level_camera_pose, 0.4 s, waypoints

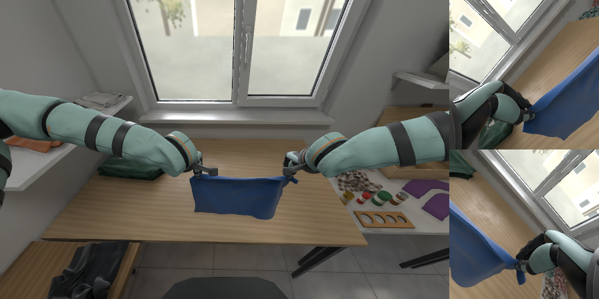R 203 379 314, 0 100 0, 2 0 100, 0, tips 9 32 105, 17 45 105, 4 45 106. L -86 379 317, 0 100 0, -3 0 -100, 0, tips 15 -31 105, 18 -44 106, 4 -42 104. Base. Head 0 40. Camera 1531, 0 66 75, 100 0 0
R551595329500600500502500600000t500500500i500500500m500500500 L478595329500600500497500400000t500500500i500500500m500500500 B500500500 E500500

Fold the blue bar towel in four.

R551595328500600500502500600000t506520492i499488495m500493497 Lt501479491i498516493m501502498
